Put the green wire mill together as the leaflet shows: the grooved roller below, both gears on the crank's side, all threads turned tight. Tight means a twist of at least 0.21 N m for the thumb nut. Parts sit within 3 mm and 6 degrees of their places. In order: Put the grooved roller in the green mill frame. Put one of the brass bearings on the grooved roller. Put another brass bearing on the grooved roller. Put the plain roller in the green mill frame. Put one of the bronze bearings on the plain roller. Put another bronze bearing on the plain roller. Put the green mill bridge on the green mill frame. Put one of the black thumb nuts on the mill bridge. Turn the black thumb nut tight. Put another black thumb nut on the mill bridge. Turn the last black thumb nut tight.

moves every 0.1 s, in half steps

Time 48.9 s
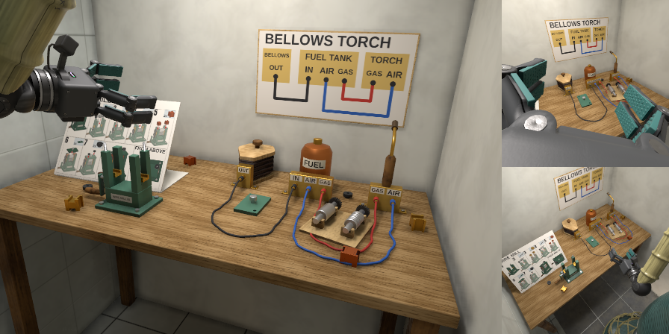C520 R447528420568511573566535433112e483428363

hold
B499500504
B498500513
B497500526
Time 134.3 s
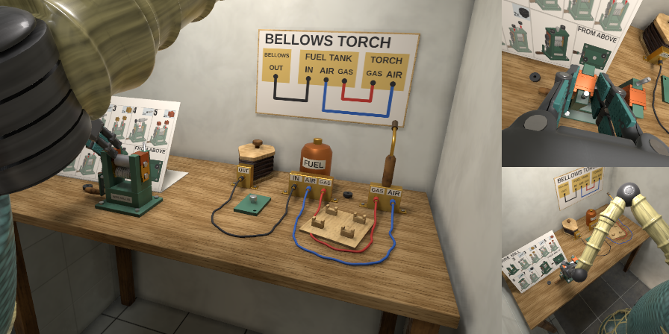C520 R403576491524569568594500467031e488469440

hold
R500506500
R500500500500500500500
hold
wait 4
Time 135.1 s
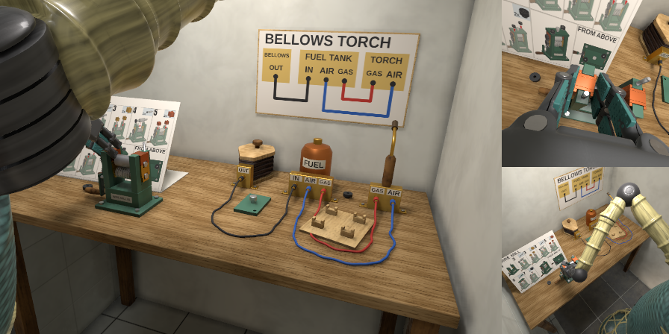C520 R403576491524569568594500467031e488469440

R500500500500500500512
hold
hold
hold
hold
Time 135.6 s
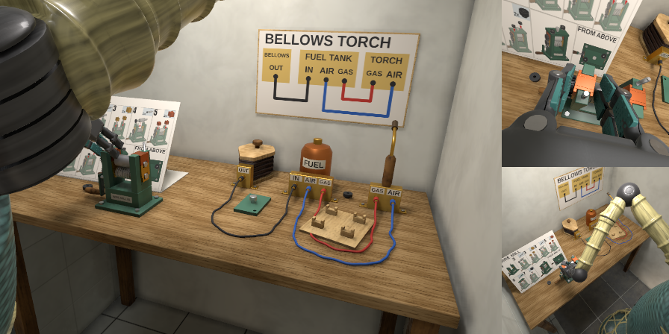C520 R403577491524569568594500467043e488469440

R497484493
R495456485
R508434479497506501500
R532424478497514501508
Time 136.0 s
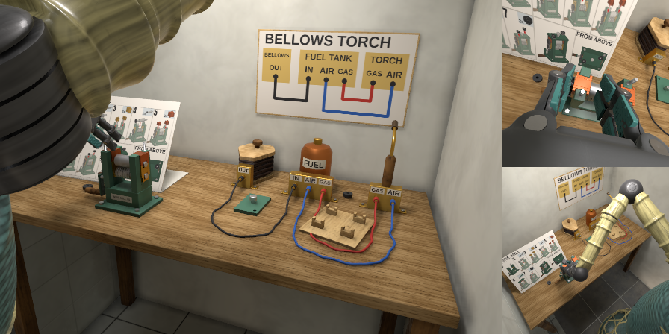C520 R403568489525569567594500465043e490463436

R569440483499522502500
R604466491500530500510
R625492499498536499500
R632512503497540501500
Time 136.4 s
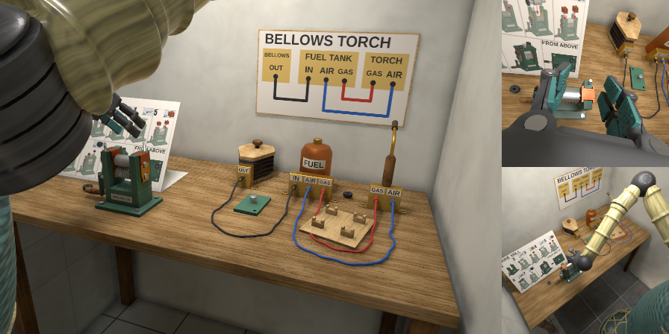C520 R420560486536570562586501450056e502458428

R630526506497544501500
R628534510497546501500
R627540511497546501500
R624546512499546502500
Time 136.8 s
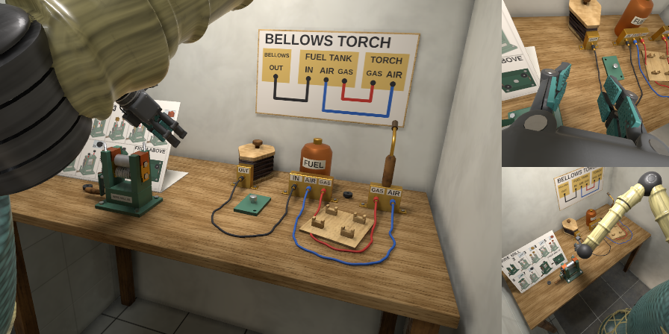C520 R451566488554572544563500422056e515463422

R621552513500546500500
R618558513498544499500
R614562513497542501500
R609566513499538502500
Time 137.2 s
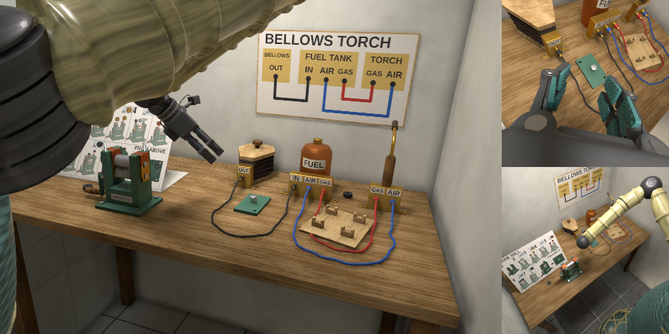C520 R477578491564573523534500406056e524473420

R605572512502532501500
R597580510500528500500
R576572509500520500500
R550558507500510500500
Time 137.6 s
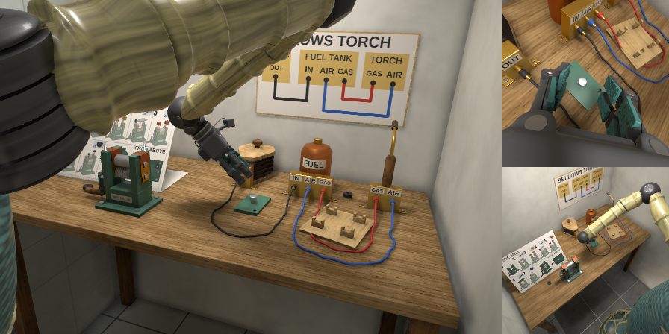C520 R497594494567574509514500401056e530484419

R524536503
R507514500
hold
R500498500
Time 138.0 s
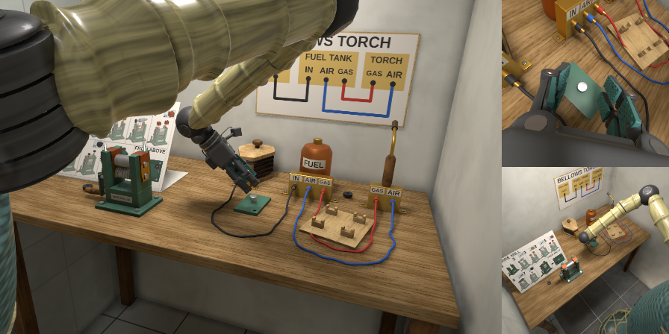C520 R500599494567574508512500401056e531487420

hold
hold
R506512501501500498500
R513526501
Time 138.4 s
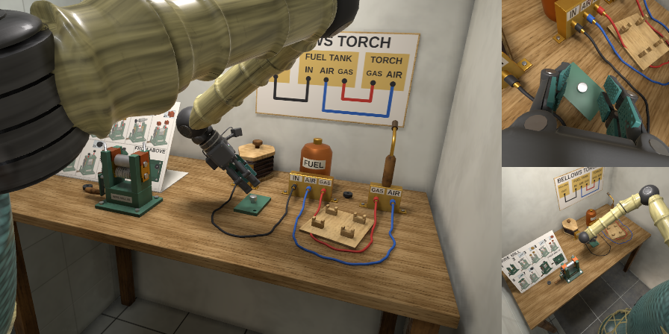C520 R501600494567573508512500401056e531487420

R516534500
R518534501
R516530500
R512524500
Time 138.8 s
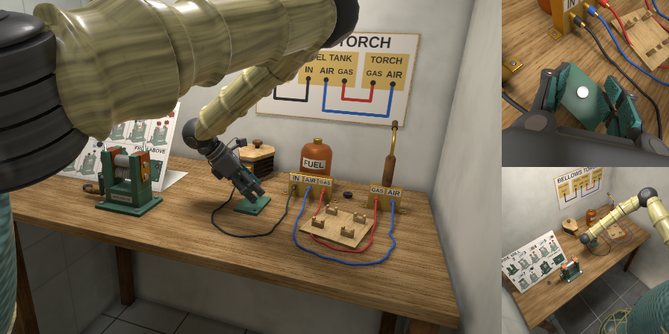C520 R505607495568573508512500401056e531492420

R506512501
hold
R498500499
R498500499500500500460
